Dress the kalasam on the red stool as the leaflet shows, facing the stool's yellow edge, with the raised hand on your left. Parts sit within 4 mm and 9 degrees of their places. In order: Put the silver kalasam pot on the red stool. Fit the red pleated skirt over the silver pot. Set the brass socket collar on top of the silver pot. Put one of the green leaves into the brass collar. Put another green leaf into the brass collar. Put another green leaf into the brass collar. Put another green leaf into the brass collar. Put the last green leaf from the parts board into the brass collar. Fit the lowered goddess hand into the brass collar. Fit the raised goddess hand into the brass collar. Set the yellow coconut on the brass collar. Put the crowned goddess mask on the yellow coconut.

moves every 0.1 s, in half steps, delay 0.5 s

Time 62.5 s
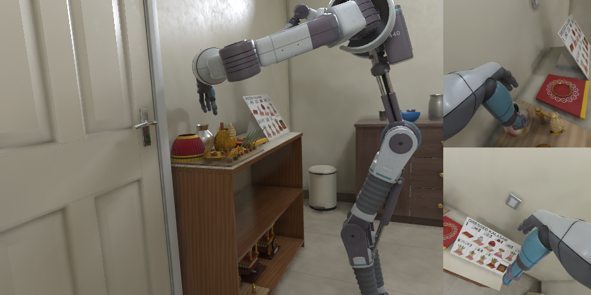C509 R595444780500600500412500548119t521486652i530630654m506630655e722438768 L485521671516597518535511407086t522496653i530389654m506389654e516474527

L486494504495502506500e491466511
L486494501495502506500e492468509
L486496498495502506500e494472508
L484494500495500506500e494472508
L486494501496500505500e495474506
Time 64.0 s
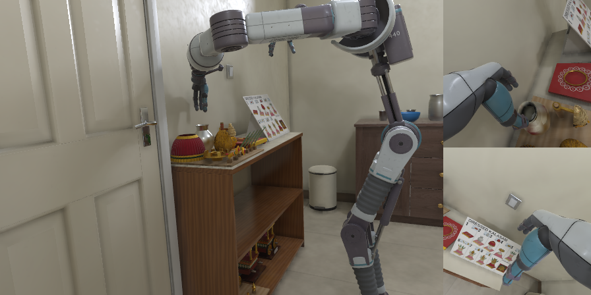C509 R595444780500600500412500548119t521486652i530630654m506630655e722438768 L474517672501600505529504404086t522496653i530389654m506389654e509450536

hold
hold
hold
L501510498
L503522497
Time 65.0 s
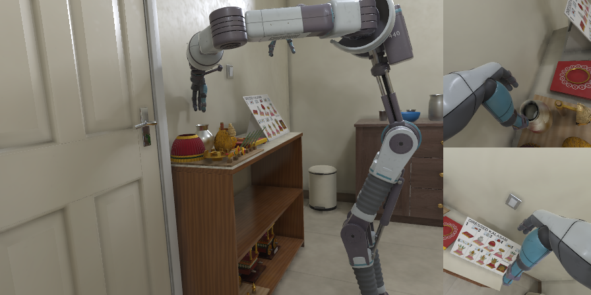C509 R595444780500600500412500548119t521486652i530630654m506630655e722438768 L473518672499600503529503404086t522496653i530389654m506389654e509449536

L501554498
L500532500
L500516500t500497500i500502500m500502500
L500506500t500493500i500506500m500505500
Lt500490500i500509500m500509500
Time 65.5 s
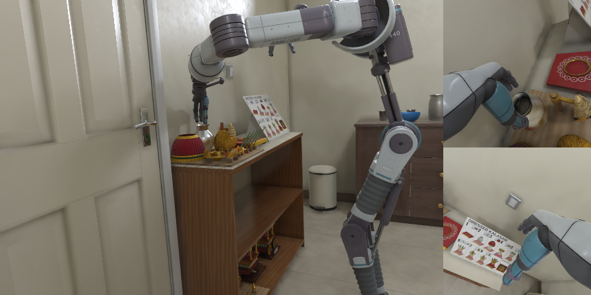C509 R595444780500600500412500548119t521486652i530630654m506630655e722438768 L474534671499600503530503405086t522496653i530389654m506389654e509454537

Lt500489500i500510500m500510500
Lt500489500i500511500m500511500
Lt500490500i500511500m500511500
Lt500491500i500505500m500505500
Lt500504500i500505500m500505500
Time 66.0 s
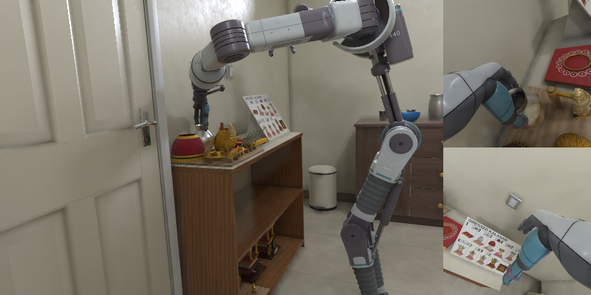C509 R595444780500600500412500548119t521486652i530630654m506630655e722438768 L474541671499600503530503405075t522490653i530395654m506394654e509459537

Lt500497500m500502500
Lt501484497i500511498m500506498
Lt502470494i500516497m500508498
Lt502469493i500518496m500509497
L500498500t502468493i499521495m500512497
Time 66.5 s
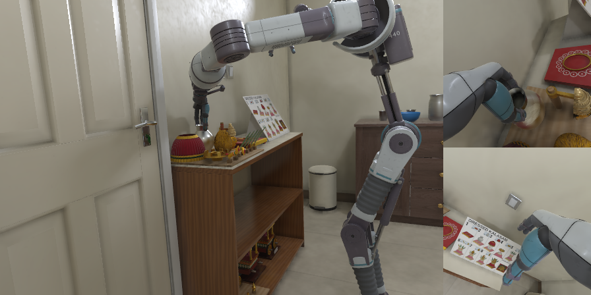C509 R595444780500600500412500548119t521486652i530630654m506630655e722438768 L474541671499600503530503405053t522479653i530406655m506406655e509459537

L500494500
L500484500
L500460500
L500436500t502470493e497466495
L501406498t501471494i500520496e497452492
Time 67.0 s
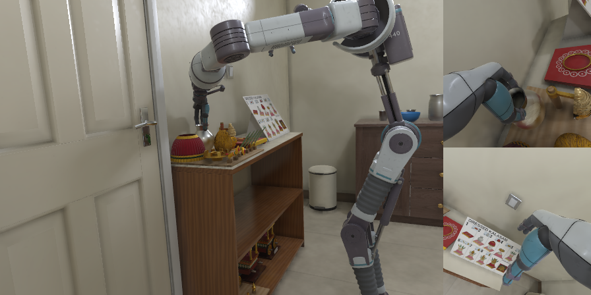C509 R595444780500600500412500548119t521486652i530630654m506630655e722438768 L474541671499600503530503405048t522477653i530409654m506407654e509459537

L503388500e498450490
L502384501t501472494i500519496m501511497e499452492
L503394500t501473494i499518496e498456496
L500418500t501474495i499517497m501510498e500466497
L500446500t501475495
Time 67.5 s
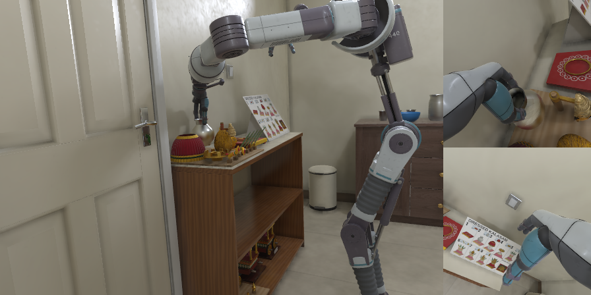C509 R595444780500600500412500548119t521486652i530630654m506630655e722438768 L473531671499600503530503405048t522477653i530409654m505408654e509455536

L500474500
Lt501476495i499516496
L500498500t501477496
L500496500t501478496i499515497m501509498
hold
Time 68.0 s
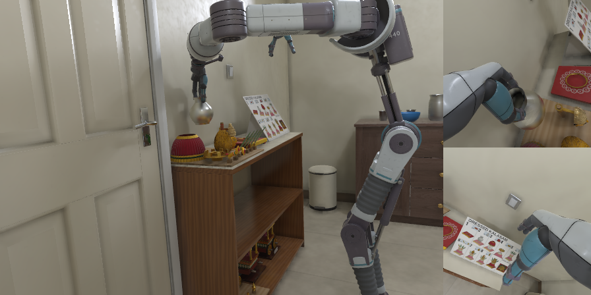C509 R595444780500600500412500548119t521486652i530630654m506630655e722438768 L474505671499600503530503405048t522477653i530409655m505407655e509444534

Lt502476496
Li499516497
hold
hold
L512500508
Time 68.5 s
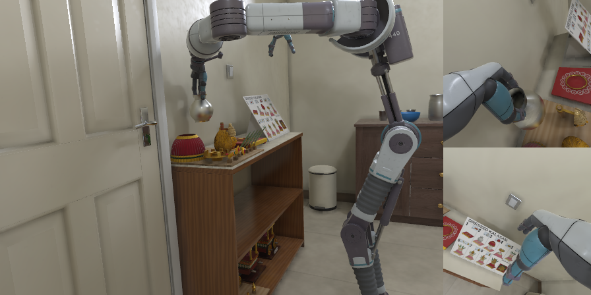C509 R595444780500600500412500548119t521486652i530630654m506630655e722438768 L474503671499600503530503405049t522478653i530409655m506407655e509442534

L528498519t501477496i499515497m501510497
L553498537499500502500
L572498551e491490535
L587498561499502502500e491490545
L590498564e491494550
L592502565502502501500e492498556
L590512564502502501500e491504560
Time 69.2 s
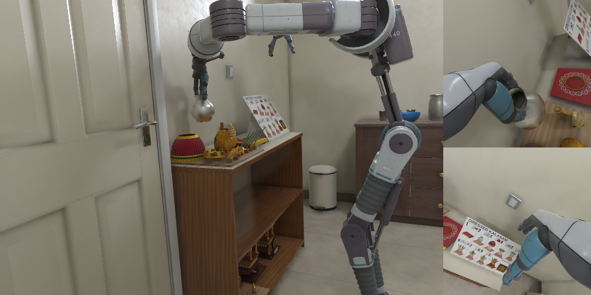C509 R595444780500600500412500548119t521486652i530630654m506630655e722438768 L478503673499600503530503405049t522478653i530409655m506407655e508442536

L587526561502504501500e492514564
L583542560e494524566
L577558555e498534564
L566570549500502500500e501542561
L556576540502502501500e503546552
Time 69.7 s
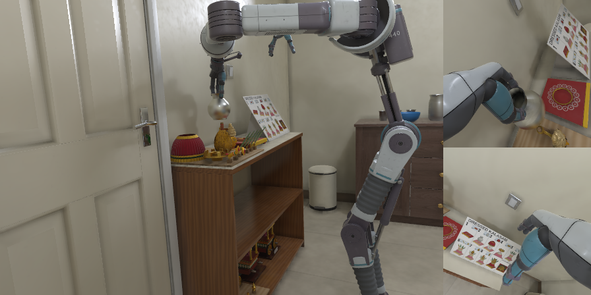C509 R595444780500600500412500548119t521486652i530630654m506630655e722438768 L501504690498600503529503404049t522478653i530409655m506407655e506441551

L543578529502502501500
L527560518
L513536509
L505516504
L503506500
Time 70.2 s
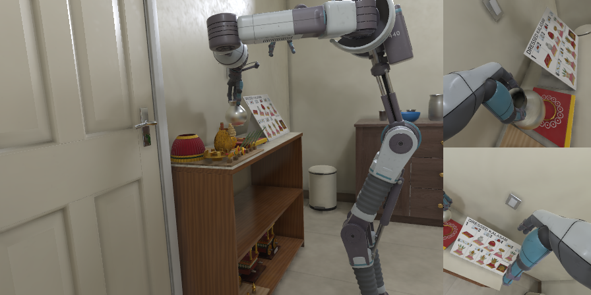C509 R595444780500600500412500548119t521486652i530630654m506630655e722438768 L521518705497600503527504404049t522478653i530409655m506407655e505451567

hold
hold
hold
L500498500499500502500
L500500500
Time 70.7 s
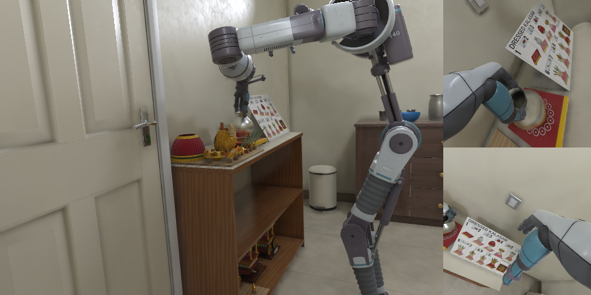C509 R595444780500600500412500548119t521486652i530630654m506630655e722438769 L526531709497600503526504404049t522478653i530409655m506407655e506457571

L500504500
L498506499
L498508499
L498508499501502498500
L500510500
L500510500500500500500
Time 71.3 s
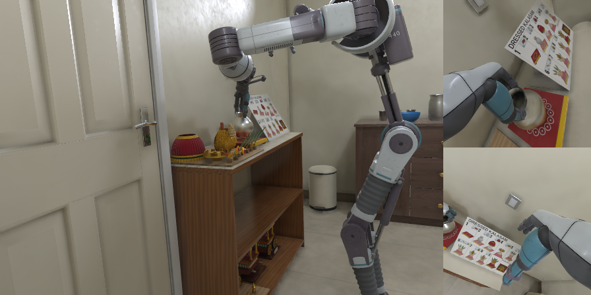C509 R595444780500600500412500548119t521486652i530630654m506630655e722438768 L526531709496600503526504404049t522478653i530409655m506407655e506457571

L500510500
L500508500
L500508500
L500508500
L500498500
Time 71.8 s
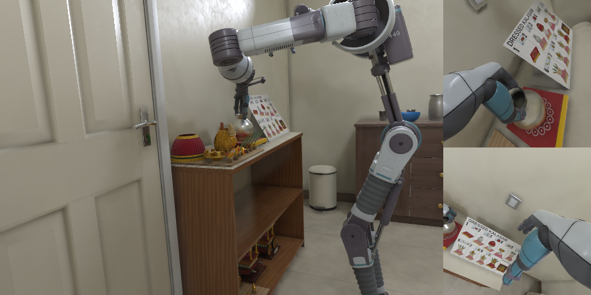C509 R595444780500600500412500548119t521486652i530630654m506630655e722438769 L526533708497600504525504403049t522478653i530409655m506407655e506459571

hold
L500498500
hold
hold
hold
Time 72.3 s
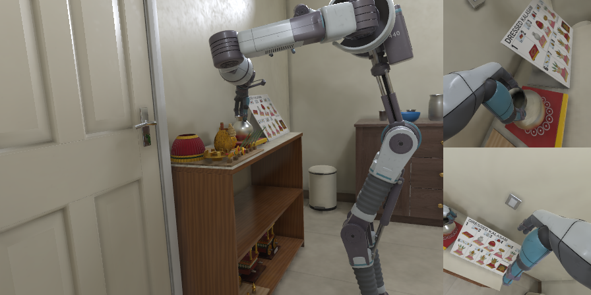C509 R595444780500600500412500548119t521486652i530630654m506630655e722438768 L526536709497600503526504403049t522478653i530409655m506408655e507461571

hold
L500500500t501489499i499507499m500505499
Lt500501500i500500501m500500501
Li500499500m500499500
hold
Lt499500500i500499499m500499499
Lt500501500i500499500m500498500
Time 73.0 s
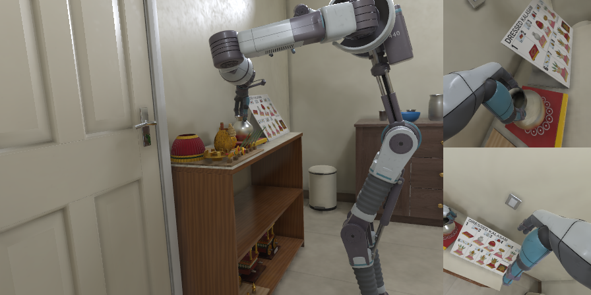C509 R595444780500600500412500548119t521486652i530630654m506630655e722438768 L526536708497600503526504403049t522478653i530409655m506407655e507461571

Lt500505500i500494500m500494500
Lt499509500i500489500m500491500
Lt499510500i500488500m500490500
Lt500510500i500489500m500490500
Lm500493500
hold
Lt500501500
hold
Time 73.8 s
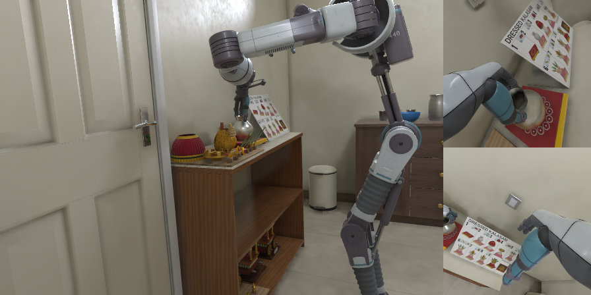C509 R595444780500600500412500548119t521486652i530630654m506630655e722438768 L526536708497600503526504403063t522485653i530401655m505400655e507461571

L500494500
L500484500
L500462500
L501436498
L503428500e494454498
L500440500
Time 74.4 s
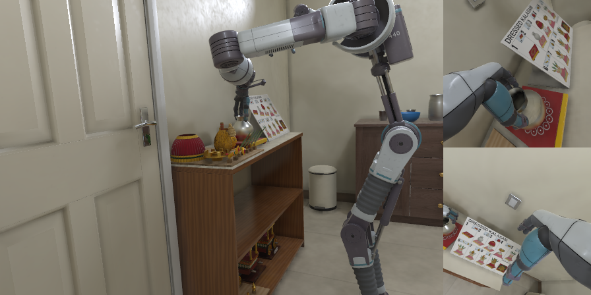C509 R595444780500600500412500548119t521486652i530630654m506630655e722438768 L526536708497600503526504403083t521494653i530390655m505390655e507461571

L500466500
hold
hold
hold
hold
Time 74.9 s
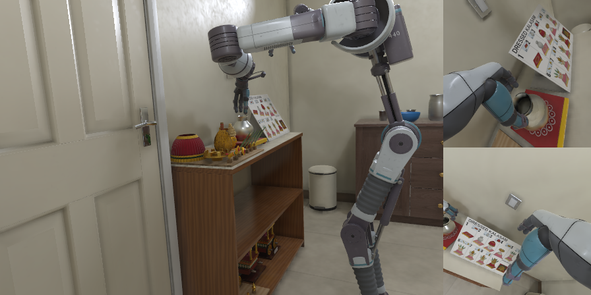C509 R595444780500600500412500548119t521486652i530630654m506630655e722438769 L526524708496600504526504403083t521494653i530390655m505390655e506454570

hold
hold
L499498502
hold
hold
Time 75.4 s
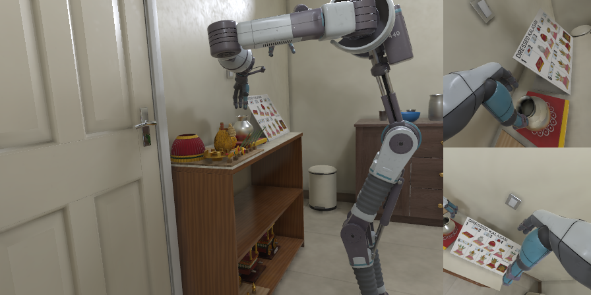C509 R595444780500600500412500548119t521486652i530630654m506630655e722438769 L526519708497600503526504403083t521494653i530390655m505390655e505452570

hold
Li499499500
Lt500507500i499490498m500495499
Lt500523497i500475492m500482495
Lt500539487i500464485m500469489
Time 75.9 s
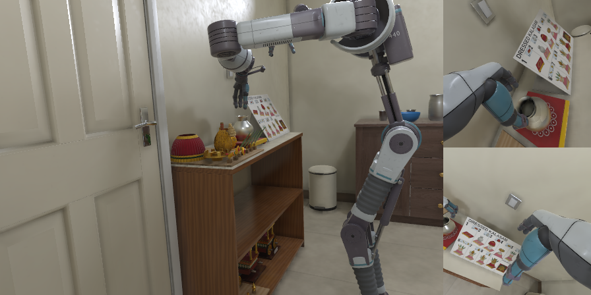C509 R595444780500600500412500548119t521486652i530630654m506630655e722438769 L526519709497600503526504403083t521494653i530390655m505390655e505451570

Lt501540480i500467483m500463483
Lt500527480i500474483m500468482
Lt499512489
Lt499503495
Lt500501498m501497498
hold
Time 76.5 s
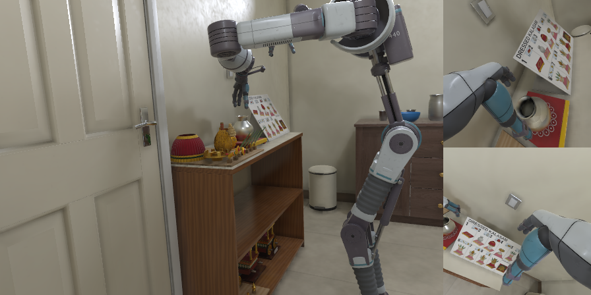C509 R595444780500600500412500548119t521486652i530630654m506630655e722438769 L526519709497600503526504403119t522525647i530359644m505366647e505451570

L498500496t500498501i500502502m500502502
L489500485t500494505i500506506m500506506
L473500469t500492509i500509509m500509509
L453502444498498499500t500490509i500506505m500505505e499492439
L434502423498496499500t500496504i500506505m500506505e502488418
L423500411500496500500t500497502i500504503m500504503e505490405
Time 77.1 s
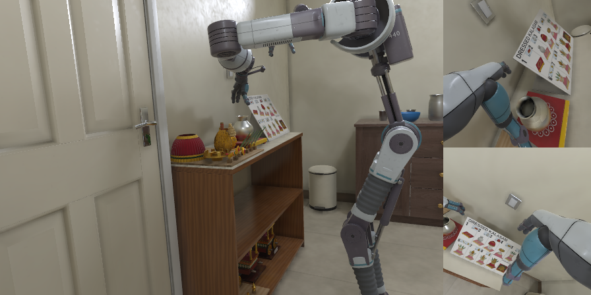C509 R595444780500600500412500548119t521486652i530630654m506630655e722438769 L526519709497600503526504403119t522544630i530340630m506340632e505451570

L423500408500496497500e509492403
L422502407500496497500i500501500m500501500e514490407
L418498409498494499500t500497501i500504502m500503501e517488409
L419502407t500502499i500500501m500501500e519492416
L420504406498496499500t500500501i500499499m500499500e522494419
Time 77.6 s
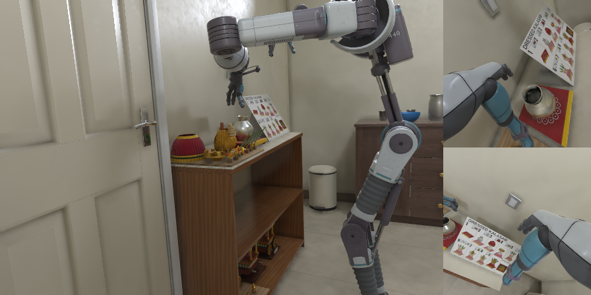C509 R595444780500600500412500548119t521486652i530630654m506630655e722438768 L516519698497600503527503404119t522534640i530349639m506348640e505450558

L420506406498496499500t500494504i500504502m500502501e524494423
L422512410498494499500t500501499i500499500m500499500e523498433
L425530412t500501499i500499500m500501500e522508443
L428544418498496499500m500498500e522514450
L431558420498496499500m500499500e519518459
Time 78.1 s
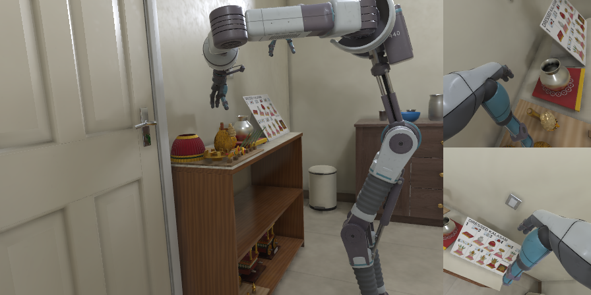C509 R595444780500600500412500548119t521486652i530630654m506630655e722438768 L495520672498600503531503405119t522532641i530353642m506353643e509448533

L436564424500494500500e517520467
L438564428e515520473
L441556434500496500500e513518479
L459546449
L473526469499498502500
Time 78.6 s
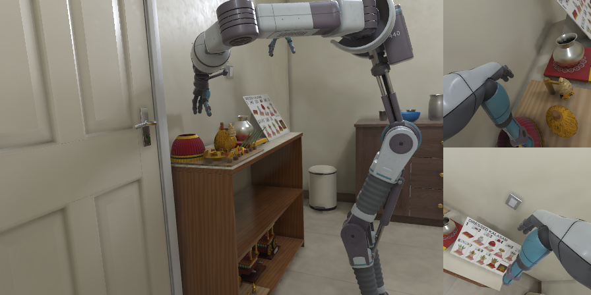C509 R595444780500600500412500548119t521486652i530630654m506630655e722438768 L475525648499600502535502406119t522532641i530352642m506352643e516449516

L488512487499498502500
hold
hold
L500500500
hold
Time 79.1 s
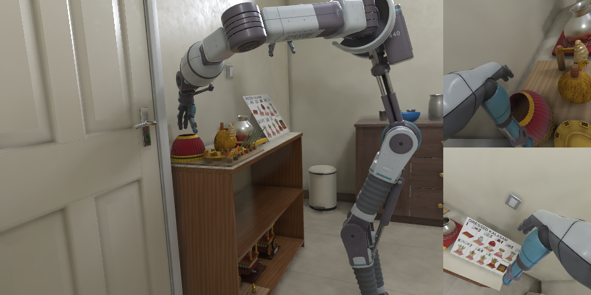C509 R595444780500600500412500548119t521486652i530630654m506630655e722438768 L460541630500600502538502408119t522532641i530352642m506352643e520454509

L500504500
L502512501
L503526500
L501540498
L500546500
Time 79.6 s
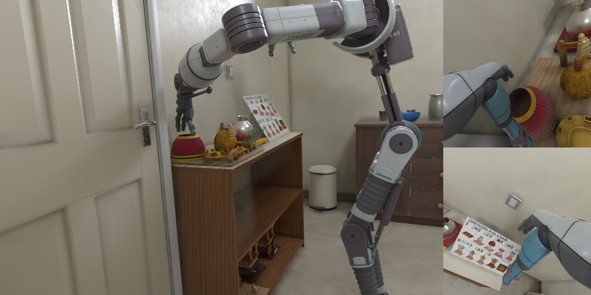C509 R595444780500600500412500548119t521486652i530630654m506630655e722438768 L458542628500600502539502408119t522532641i530352642m506352643e520455509

L499540502
L500530500
L500516500e498500506
L500506500
hold
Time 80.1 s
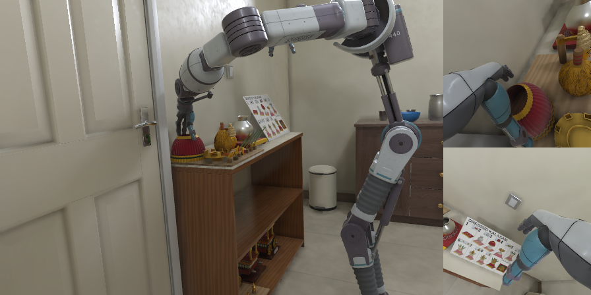C509 R595444780500600500412500548119t521486652i530630654m506630655e722438768 L459550628500600501539501408119t522532641i530352642m506352643e520458510

hold
Lt500498501i500502502m500503502
Lt500494503i500506504m500506504
Lt500491505i500509506m500509506
Lt500490506i500510507m500510507
